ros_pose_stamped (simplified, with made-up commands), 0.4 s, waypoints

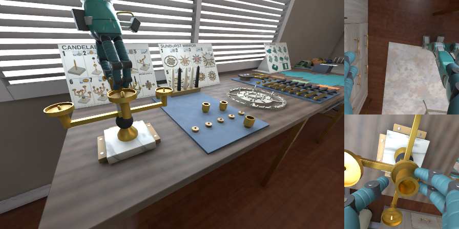R 519 -109 193, 0 -1 -100, -98 -19 0, 37, tips 0 -27 145, 12 27 147, -12 27 147. L 221 468 396, 0 0 -100, 0 -100 0, 126, tips 0 75 145, 12 -74 147, -12 -74 147. Base. Head -34 30. Camera 182 -50 276, 72 -48 -50, -56 -83 0
right_pose: {position: {x: 0.5187, y: -0.1087, z: 0.1926}, orientation: {x: 0.770, y: -0.638, z: 0.002, w: 0.002}}
right_gripper: {position: 0.0371}
right_thumb: {thumb_x: 0.0000, thumb_y: -0.0275, thumb_z: 0.1450}
right_index: {index_x: 0.0115, index_y: 0.0265, index_z: 0.1466}
right_middle: {middle_x: -0.0115, middle_y: 0.0269, middle_z: 0.1470}
left_pose: {position: {x: 0.2208, y: 0.4682, z: 0.3964}, orientation: {x: -1.000, y: -0.001, z: -0.001, w: 0.000}}
left_gripper: {position: 0.1261}
left_thumb: {thumb_x: 0.0000, thumb_y: 0.0751, thumb_z: 0.1454}
left_index: {index_x: 0.0115, index_y: -0.0741, index_z: 0.1465}
left_middle: {middle_x: -0.0115, middle_y: -0.0741, middle_z: 0.1465}
base: {forward: 0.0000, left: 0.0000, turn_left: 0.000}
head: {pan: -0.592, tilt: 0.523}

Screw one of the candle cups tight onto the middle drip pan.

right_pose: {position: {x: 0.5167, y: -0.1086, z: 0.1926}, orientation: {x: 0.927, y: -0.375, z: 0.004, w: -0.001}}
right_gripper: {position: 0.0369}
right_index: {index_x: 0.0115, index_y: 0.0263, index_z: 0.1466}
right_middle: {middle_x: -0.0115, middle_y: 0.0268, middle_z: 0.1459}
left_pose: {position: {x: 0.2208, y: 0.4682, z: 0.3963}, orientation: {x: -1.000, y: -0.001, z: -0.001, w: 0.000}}
base: {forward: 0.0000, left: -0.0002, turn_left: 0.000}
